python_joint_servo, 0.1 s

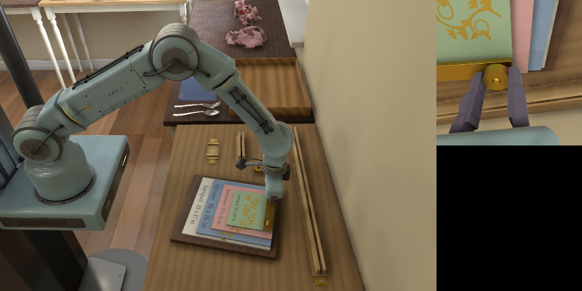R joints -5 55 -5 88 -4 43 -13, 640 24 64, 0 0 -100, 3 100 0, 27. Torso joints 581. Base. Camera 544 -650 819, -6 75 -65, 100 4 -4
arm.servo_j([-0.094, 0.968, -0.087, 1.532, -0.073, 0.753, -0.222])
arm.gripper.move(0.027)
torso.move(0.581)
base.move(0.000, 0.000, 0.000)

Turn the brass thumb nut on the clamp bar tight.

arm.servo_j([-0.175, 0.991, -0.221, 1.501, 0.073, 0.795, 0.140])
arm.gripper.move(0.000)
